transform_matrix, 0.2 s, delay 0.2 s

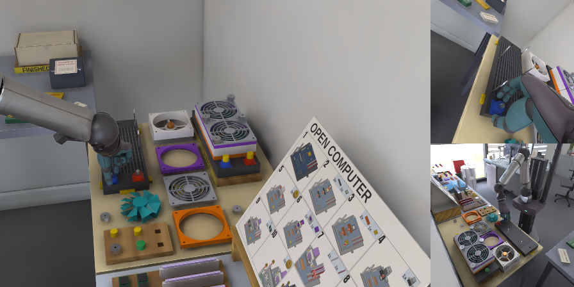R 460 83 50, 0 0 -100, 42 91 0, 34, tips 15 22 124, 23 71 125, 7 71 125, -10 40 66, -22 39 60. Base. Camera 245 -1001 848, 36 76 -54, 91 -41 2
matrix: -0.905 0.425 -0.003 0.460 0.425 0.905 0.003 0.083 0.004 0.002 -1.000 0.050; gripper: 0.034; thumb: 0.015 0.022 0.124; index: 0.023 0.071 0.125; middle: 0.007 0.071 0.125; ring: -0.010 0.040 0.066; little: -0.022 0.039 0.060
base: 0.000 0.000 0.000

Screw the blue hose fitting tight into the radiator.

matrix: -0.889 0.457 -0.005 0.460 0.457 0.889 0.002 0.083 0.005 0.000 -1.000 0.049; gripper: 0.004; thumb: 0.015 0.034 0.124; index: 0.023 0.059 0.125; middle: 0.007 0.059 0.125; ring: -0.010 0.040 0.065; little: -0.021 0.039 0.060
